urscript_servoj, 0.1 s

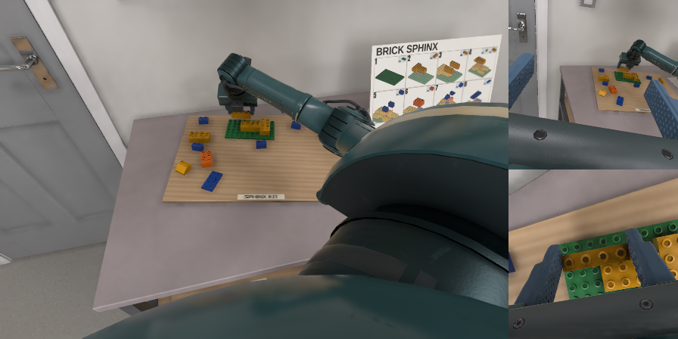R joints 50 46 -38 71 -149 82 57, 602 -488 66, 35 -38 -85, -74 -67 0, 62. L joints 31 40 43 142 -75 88 7, 310 242 435, 65 -76 -7, -76 -65 -5, 110. Torso joints 365. Base. Head -44 47. Camera 87 -55 493, 50 -47 -73, -69 -72 0
servoj([0.8702, 0.7971, -0.6574, 1.2354, -2.5961, 1.4267, 0.9976]) # right
rq_move(110) # right
servoj([0.5356, 0.6998, 0.7418, 2.4746, -1.3124, 1.5318, 0.1144]) # left
rq_move(0) # left
set_torso([0.365])
set_base([0.000, 0.000, 0.0000])
set_head([-0.7622, 0.8129])

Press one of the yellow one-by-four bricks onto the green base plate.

servoj([0.8604, 0.7912, -0.6612, 1.2198, -2.6012, 1.4047, 0.9994]) # right
rq_move(131) # right
set_base([0.000, 0.000, -0.0002])
set_head([-0.7610, 0.8123])
